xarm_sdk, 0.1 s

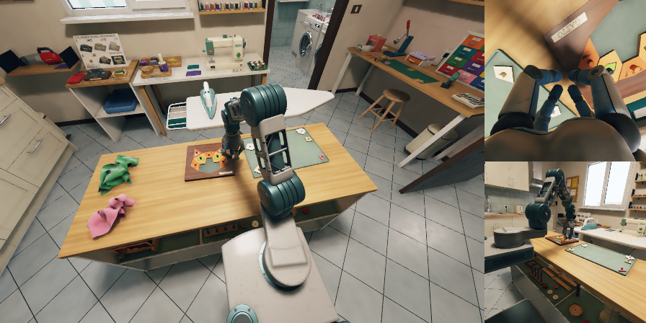R 594 70 75, 1 0 -100, 99 17 1, 22, tips 0 -21 157, 21 0 157, 0 20 157, -20 0 158. Base. Camera 14 147 752, 61 -13 -78, -21 -98 0
arm.set_servo_cartesian([593.6, 70.3, 74.9, 179.2, -0.1, 99.6])
arm.set_gripper_position(118)
arm.move_thumb(0.0, -21.0, 157.3)
arm.move_index(20.9, 0.0, 157.3)
arm.move_middle(0.0, 20.2, 157.3)
arm.move_ring(-20.1, 0.0, 157.7)
base.move(0.0, 0.0, 0.0)

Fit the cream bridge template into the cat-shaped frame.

arm.set_servo_cartesian([559.1, 16.5, 74.4, 179.9, 0.2, 101.0])
arm.set_gripper_position(119)
arm.move_thumb(0.0, -21.5, 156.6)
arm.move_index(20.7, 0.0, 157.3)
arm.move_middle(0.0, 20.9, 157.0)
arm.move_ring(-20.0, 0.0, 157.7)
base.move(0.1, 0.0, 0.0)
